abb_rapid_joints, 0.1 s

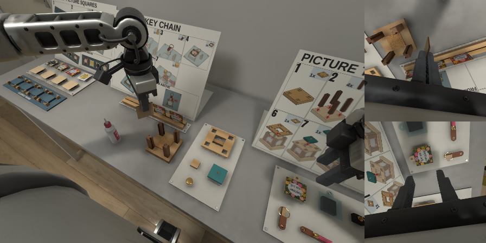R joints 72 50 -69 123 -95 102 -14, 360 -175 141, 0 1 -100, -100 8 0, 40. L joints 87 66 -89 118 -91 92 15, 372 277 124, -4 4 -100, 60 80 0, 2. Torso joints 378. Base. Head 25 50. Camera 110 33 461, 58 27 -77, 42 -91 0
T_ROB_R: MoveAbsJ [72.4,49.5,-69.1,123.3,-95.5,102.0,-14.4], vmax, fine, tool0;
T_ROB_R: g_MoveTo 40.1;
T_ROB_L: MoveAbsJ [87.1,65.8,-89.3,118.4,-91.3,92.0,15.5], vmax, fine, tool0;
T_ROB_L: g_MoveTo 1.7;
Set_torso [378.3];
Set_base [0.0,0.0,0.0];
Set_head [25.0,50.1];

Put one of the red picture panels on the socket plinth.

T_ROB_R: MoveAbsJ [72.5,49.5,-69.0,123.2,-95.3,102.0,-14.4], vmax, fine, tool0;
T_ROB_L: MoveAbsJ [88.0,61.8,-89.8,120.5,-91.2,93.0,3.6], vmax, fine, tool0;
T_ROB_L: g_MoveTo 0.1;
Set_head [24.9,50.1];
